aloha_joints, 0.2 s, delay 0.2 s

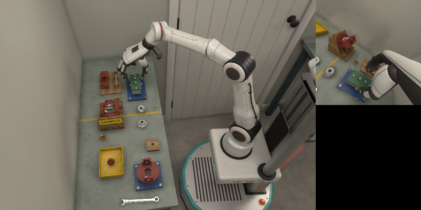R joints 42 15 85 15 67 -79, 594 -326 128, 1 1 -100, 100 10 1, 71, tips 21 20 177, 33 112 178, 9 112 178, -14 57 91, -31 56 83. Torso joints 349. Base. Camera 503 617 1147, -2 -59 -81, -100 4 0
[0.736, 0.259, 1.489, 0.255, 1.173, -1.371, 0.52, 0.021, 0.020, 0.177, 0.033, 0.112, 0.178, 0.009, 0.112, 0.178, -0.014, 0.057, 0.091, -0.031, 0.056, 0.083, 0.349, 0.000, 0.000, 0.000]

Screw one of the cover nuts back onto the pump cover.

[0.737, 0.260, 1.488, 0.255, 1.175, -1.372, 0.54, 0.021, 0.016, 0.178, 0.032, 0.119, 0.179, 0.009, 0.104, 0.174, -0.014, 0.056, 0.093, -0.030, 0.055, 0.085, 0.349, 0.000, 0.000, 0.000]
